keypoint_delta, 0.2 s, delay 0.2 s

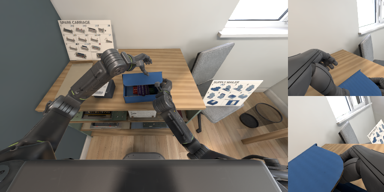R 100 420 411, -39 39 84, 90 -2 43, 0, tips 14 35 104, 18 45 105, 4 45 106, -11 42 102, -23 41 92. L 24 315 398, 57 81 13, -18 28 -94, 60, tips 12 -3 104, 17 -76 106, 3 -75 105, -11 -76 102, -24 -78 91. Base. Head 0 54. Camera 1339, 0 81 58, 100 0 0

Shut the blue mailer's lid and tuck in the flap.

R500503502497503497497504497t501520491i499490496m500491495r501496498l499500500 L516532507493502499497506490t500499500i500501500m500500500r500501500l501501500 B500500500 E500499
